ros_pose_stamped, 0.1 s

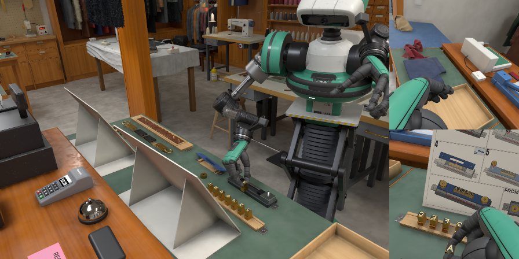R 535 -130 904, 22 45 -87, 91 -42 1, 1, tips 15 36 124, 16 60 125, 7 44 64, -10 41 57, -21 40 52. L 528 148 1226, 62 -47 -63, -58 -81 4, 96, tips 15 12 123, 21 -106 124, 4 -106 125, -13 -107 122, -28 -104 102. Camera 1339 214 1499, -76 -50 -42, -53 85 -5
right_pose: {position: {x: 0.5352, y: -0.1302, z: 0.9038}, orientation: {x: -0.814, y: -0.520, z: -0.219, w: 0.134}}
right_gripper: {position: 0.0011}
right_thumb: {thumb_x: 0.0149, thumb_y: 0.0357, thumb_z: 0.1242}
right_index: {index_x: 0.0157, index_y: 0.0596, index_z: 0.1254}
right_middle: {middle_x: 0.0068, middle_y: 0.0439, middle_z: 0.0641}
right_ring: {ring_x: -0.0098, ring_y: 0.0412, ring_z: 0.0569}
right_little: {little_x: -0.0212, little_y: 0.0402, little_z: 0.0522}
left_pose: {position: {x: 0.5279, y: 0.1476, z: 1.2257}, orientation: {x: 0.862, y: -0.269, z: 0.404, w: 0.149}}
left_gripper: {position: 0.0960}
left_thumb: {thumb_x: 0.0150, thumb_y: 0.0120, thumb_z: 0.1231}
left_index: {index_x: 0.0211, index_y: -0.1056, index_z: 0.1242}
left_middle: {middle_x: 0.0040, middle_y: -0.1062, middle_z: 0.1253}
left_ring: {ring_x: -0.0126, ring_y: -0.1069, ring_z: 0.1215}
left_little: {little_x: -0.0281, little_y: -0.1044, little_z: 0.1022}

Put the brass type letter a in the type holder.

right_pose: {position: {x: 0.5116, y: -0.1154, z: 0.9021}, orientation: {x: -0.811, y: -0.525, z: -0.217, w: 0.139}}
right_gripper: {position: 0.0005}
right_thumb: {thumb_x: 0.0160, thumb_y: 0.0466, thumb_z: 0.1209}
right_index: {index_x: 0.0173, index_y: 0.0490, index_z: 0.1219}
right_middle: {middle_x: 0.0068, middle_y: 0.0439, middle_z: 0.0629}
right_ring: {ring_x: -0.0104, ring_y: 0.0416, ring_z: 0.0560}
right_little: {little_x: -0.0212, little_y: 0.0410, little_z: 0.0515}
left_pose: {position: {x: 0.5277, y: 0.1483, z: 1.2254}, orientation: {x: 0.862, y: -0.268, z: 0.404, w: 0.149}}
